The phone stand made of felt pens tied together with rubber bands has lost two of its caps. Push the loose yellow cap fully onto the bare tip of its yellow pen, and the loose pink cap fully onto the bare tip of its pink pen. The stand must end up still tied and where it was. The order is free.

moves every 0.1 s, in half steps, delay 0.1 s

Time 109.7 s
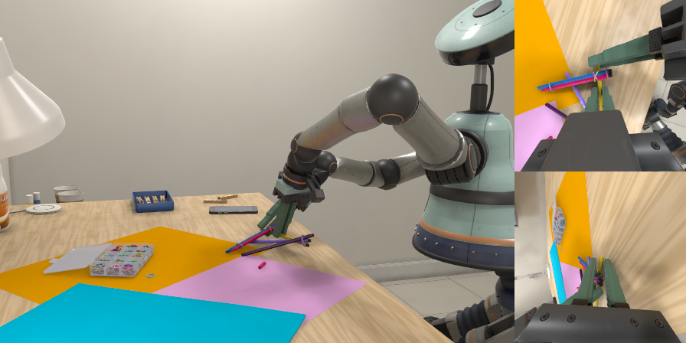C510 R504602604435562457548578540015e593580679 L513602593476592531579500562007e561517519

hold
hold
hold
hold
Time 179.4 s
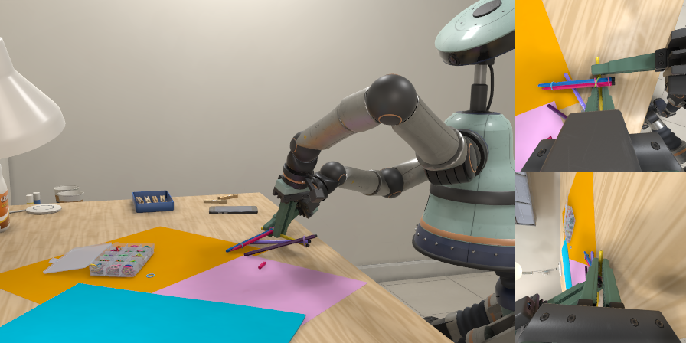C510 R506602601429551452539586533007e597587681 L513602594476592530579500562006e560517519

hold
hold
hold
hold
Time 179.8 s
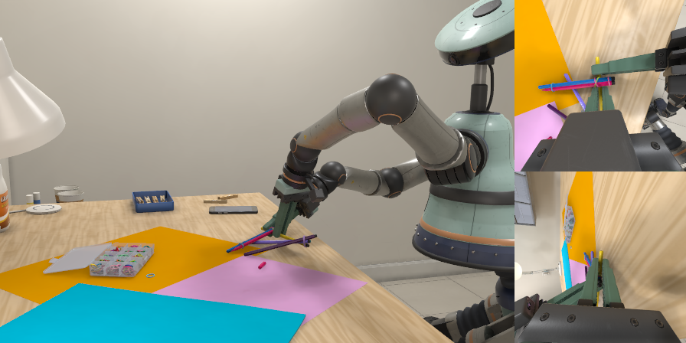C510 R506602601429551452539586533007e597587681 L513602594476592530579500562006e560517519

hold
hold
R507498488 L494496504
R504498491 L497498503
R503498493498498499500 L497498501502500501500
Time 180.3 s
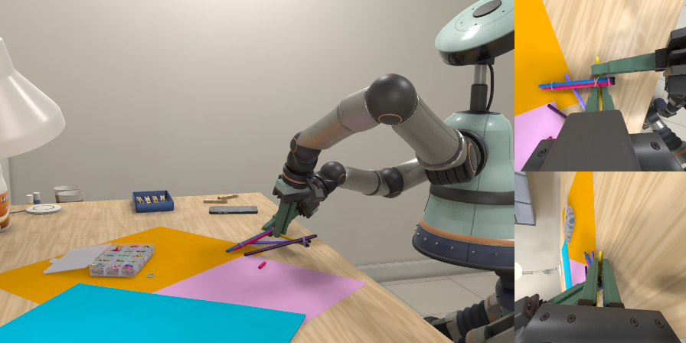C510 R506602601429551452539586533007e597587681 L513602594476592530579500562006e560517519

R502500496 L499498502
R501500498500500500500 L500500500
hold
hold
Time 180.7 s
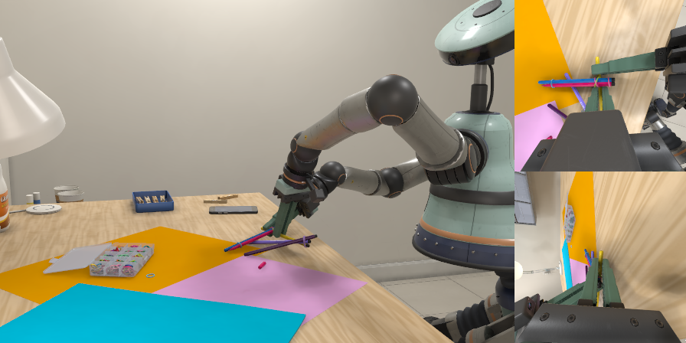C510 R506602601429551451539586533007e597586681 L513602593476592531579500562006e561518519

R500500500500500500510
R500500500500500500509
hold
hold
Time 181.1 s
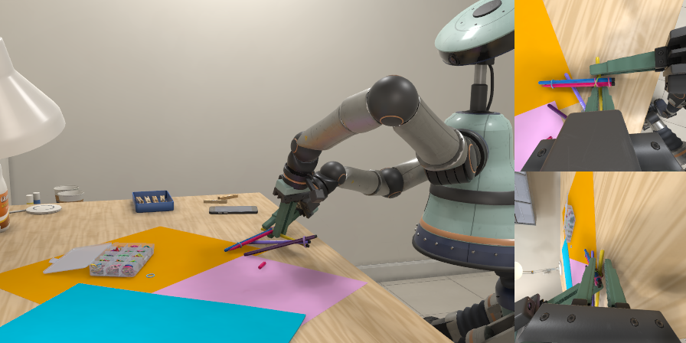C510 R506602601429551451539586533016e597586681 L513602593476592531579500562006e561518519

hold
hold
hold
R500500500
hold
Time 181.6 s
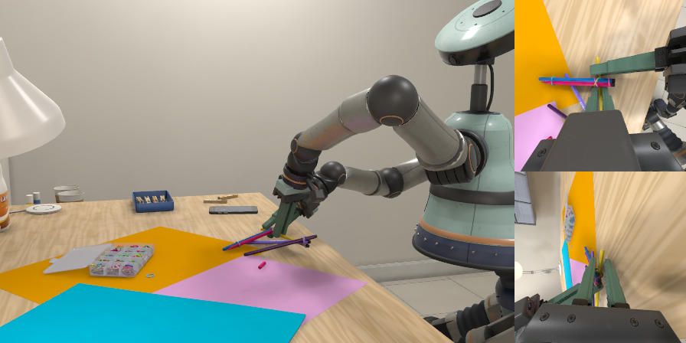C510 R506602601429551451539586533016e597586681 L513602593476592531579500562006e561518519

hold
hold
hold
hold
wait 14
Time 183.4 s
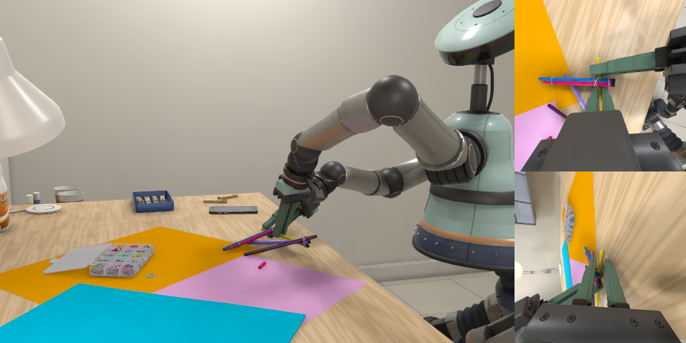C510 R506602601429551451539586533016e597586681 L513602593476592531579500562006e561518519

hold
hold
hold
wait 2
R496500505498496499500
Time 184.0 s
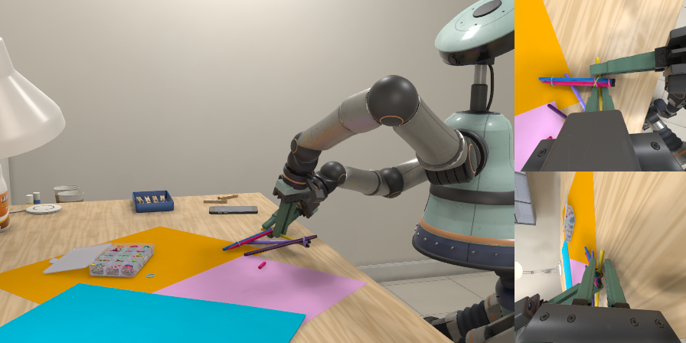C510 R506602601429551451539586533016e597586681 L513602593476592531579500562006e561518519

R492500508496494498500
R494500508496496498500
hold
hold
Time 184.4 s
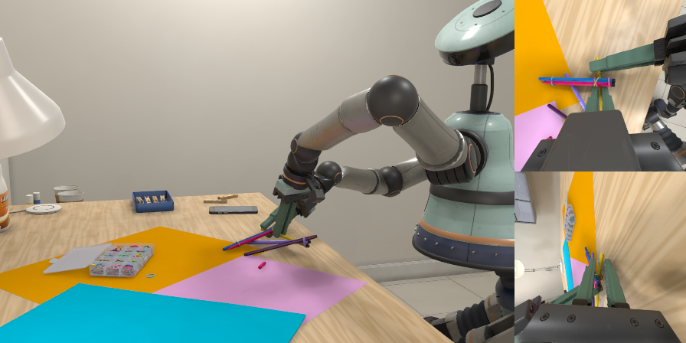C510 R505602602431550448539586532016e597586682 L513602593476592531579500562006e561518519

hold
R500500500500500500484
hold
hold
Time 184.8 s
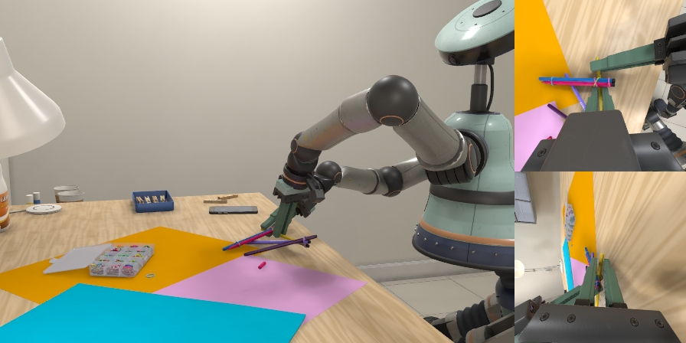C510 R505602602431550448539586532008e597586682 L513602593476592531579500562006e561518519

hold
R500500500502502501500
R500500500504506502500
hold
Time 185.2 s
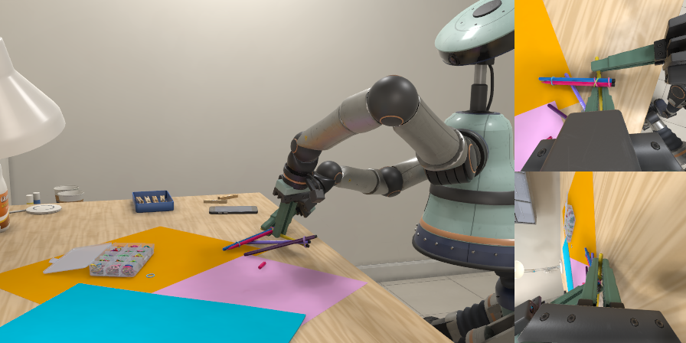C510 R505602602430551449539586533007e597586682 L513602593476592531579500562006e561518518

R501500498
R501500498
hold
hold
hold
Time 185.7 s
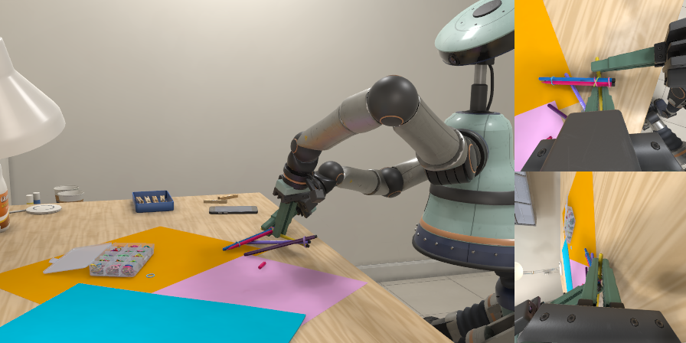C510 R505602602429551451539586533007e597586682 L513602593476592531579500562006e561518519

hold
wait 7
R503498497 L497498503
R505498493 L496498505502500501500
R507498490498498499500 L494498504503500503500
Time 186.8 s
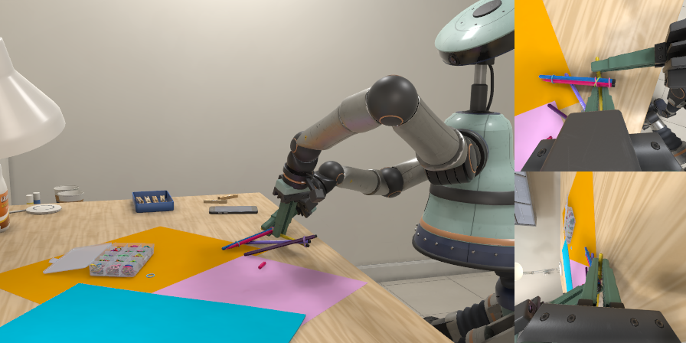C510 R505602602429551451539586533007e597586682 L513602593476592531579500562006e561518519

R508498486498496499500 L493496506
R509496484 L492496508503500503500
R513496481498494499500 L490494509505500504500
hold
